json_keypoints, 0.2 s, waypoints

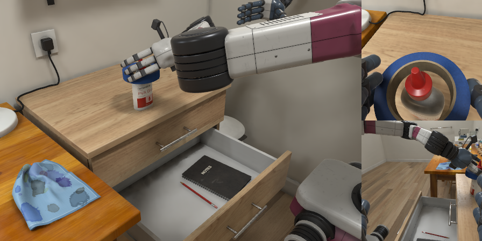R 562 -73 531, -26 96 -9, 96 27 1, 126, tips 0 -75 145, 23 74 147, 0 74 147, -23 74 147. L 718 327 429, 79 29 -54, 25 -96 -14, 101, tips 0 62 144, 23 -57 147, 0 -56 147, -23 -60 146. Camera -9 906 800, 59 -62 -52, -72 -70 0
{"right": {"points": [593.9, -187.9, 541.4, 491.9, -91.9, 529.9, 632.8, -53.2, 531.9], "thumb": [0.0, -75.3, 145.1], "index": [23.0, 73.6, 146.7], "middle": [0.0, 73.6, 146.7], "ring": [-23.0, 73.6, 146.7]}, "left": {"points": [622.6, 292.5, 493.6, 732.8, 269.3, 420.4, 702.6, 384.9, 437.9], "thumb": [0.0, 62.4, 144.3], "index": [23.0, -57.1, 146.6], "middle": [0.0, -56.0, 147.0], "ring": [-23.0, -59.8, 146.1]}}

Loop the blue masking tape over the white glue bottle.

{"right": {"points": [594.2, -187.8, 541.2, 492.2, -91.9, 529.7, 633.0, -53.1, 531.7]}, "left": {"points": [622.0, 292.3, 461.4, 731.9, 269.9, 388.2, 702.3, 383.7, 405.4], "thumb": [0.0, 59.9, 144.8], "index": [23.0, -56.7, 146.2], "middle": [0.0, -56.4, 146.9], "ring": [-23.0, -55.5, 147.0]}}
